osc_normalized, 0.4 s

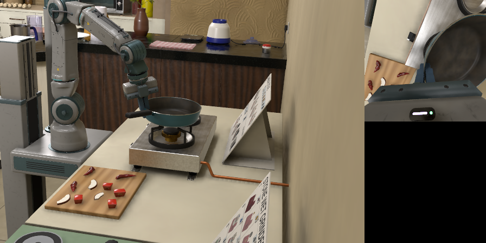R 416 -132 195, 18 11 -98, 82 53 21, 3. Base. Camera 862 -1668 719, -19 93 -32, 98 22 4

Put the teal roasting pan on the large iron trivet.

[0.003, 0.002, -0.114, 0.002, -0.007, 0.008, 1.00, 0.000, 0.000, 0.000]
